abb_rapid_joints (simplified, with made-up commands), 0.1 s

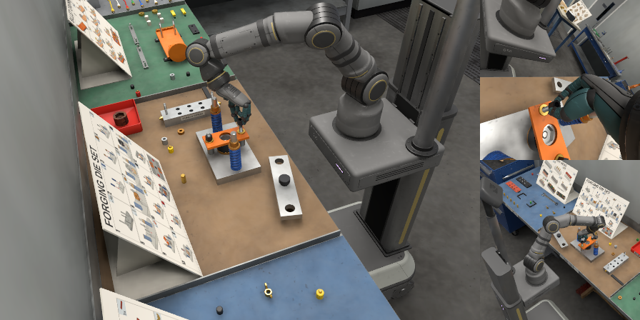R joints -12 32 -35 82 35 105 -152, 428 -30 116, -1 -1 -100, -59 81 0, 6, tips 13 26 105, 13 51 105, 5 38 52. Torso joints 521. Base. Camera 692 847 825, -20 -70 -69, -94 33 -5
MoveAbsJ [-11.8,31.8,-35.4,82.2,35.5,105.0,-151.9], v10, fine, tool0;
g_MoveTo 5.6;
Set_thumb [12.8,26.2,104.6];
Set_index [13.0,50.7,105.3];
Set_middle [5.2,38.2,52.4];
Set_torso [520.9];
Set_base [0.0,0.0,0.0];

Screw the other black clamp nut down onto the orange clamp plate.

MoveAbsJ [-11.8,31.9,-35.2,83.1,35.4,104.0,-152.4], v40, fine, tool0;
g_MoveTo 0.0;
Set_thumb [13.8,38.0,101.4];
Set_index [14.9,40.1,101.7];
Set_middle [5.1,37.7,53.0];
Set_base [0.0,0.1,0.0];
